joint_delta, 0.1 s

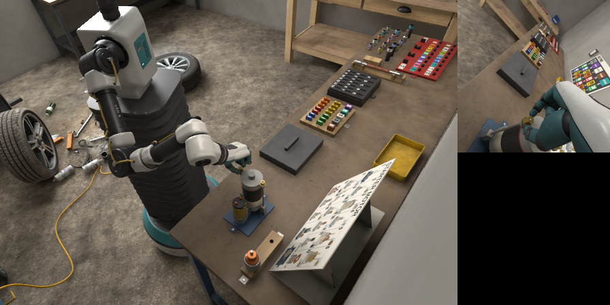R joints 25 40 103 73 -89 -48, 505 -316 203, 20 4 -98, 44 89 12, 8, tips 14 31 124, 15 63 126, 7 45 63, -10 43 56, -22 42 51. Torso joints 441. Base. Camera 705 -924 970, -24 64 -73, 96 26 -10

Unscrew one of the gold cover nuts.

R444486583344563781501t501499501i500500500m500499505r500499503l501497504 B500500500
